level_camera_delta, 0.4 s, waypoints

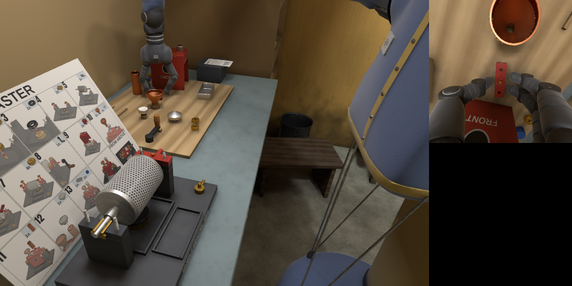R -198 454 1063, 1 100 0, -100 1 -9, 31, tips 0 -28 177, 15 26 178, -15 26 178. Camera 1293, 1 55 84, 100 -3 0

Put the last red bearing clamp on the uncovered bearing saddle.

R500504500500500500494t500505500i500496500m500496500
